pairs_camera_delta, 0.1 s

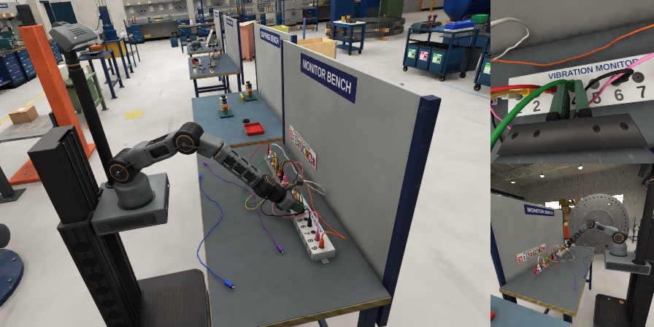R 220 179 1237, 77 48 41, 17 47 -87, 13. Base. Camera 853, -8 -87 -49

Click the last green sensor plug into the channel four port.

position x=+0 y=+10 z=+5 rotation rx=+0.0 ry=-0.2 rz=+0.4 grip=-13 | base forward=+0 left=+0 turn_left=+0.0
